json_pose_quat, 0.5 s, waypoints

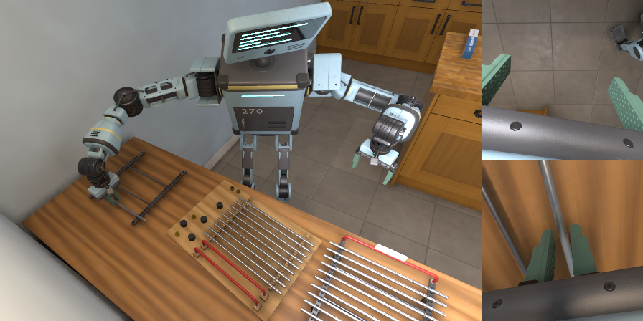R 482 -621 857, 0 0 -100, 89 -45 0, 18. L 399 402 980, -1 0 -100, -64 -76 1, 110. Base. Camera 1102 53 1754, -69 -12 -71, -10 99 -8
{"right": {"position": [0.482, -0.621, 0.857], "rotation": [0.002, 0.850, 0.526, -0.001], "gripper": 0.018}, "left": {"position": [0.399, 0.402, 0.980], "rotation": [0.002, 0.939, -0.343, -0.002], "gripper": 0.110}, "base": [0.000, 0.000, 0.000]}

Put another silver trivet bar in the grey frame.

{"right": {"position": [0.490, -0.528, 0.916], "rotation": [0.008, 0.856, 0.516, -0.008]}}
